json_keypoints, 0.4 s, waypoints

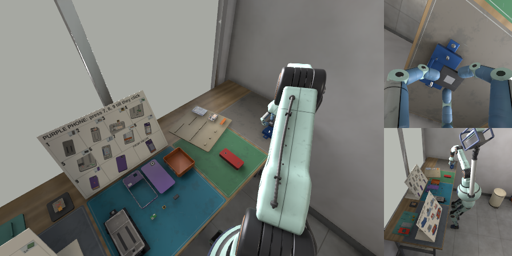R 217 -607 61, -2 0 -100, 100 -1 -2, 39, tips 0 -25 131, 26 12 132, -26 12 132. Base. Camera 31 155 720, 50 -47 -72, -69 -73 0
{"arm": {"points": [220.2, -607.1, 180.7, 188.1, -606.8, 61.4, 246.8, -607.6, 60.1], "thumb": [0.0, -24.7, 131.0], "index": [26.5, 12.2, 132.3], "middle": [-25.6, 11.9, 132.2]}, "base": [0.0, 0.0, 0.000]}

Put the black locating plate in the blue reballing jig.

{"arm": {"points": [211.0, -614.4, 176.6, 186.4, -615.0, 57.1, 230.5, -615.4, 56.2], "thumb": [0.0, -23.1, 130.3], "index": [10.0, 9.3, 123.8], "middle": [-9.6, 9.9, 124.2]}, "base": [-0.1, 0.1, 0.000]}
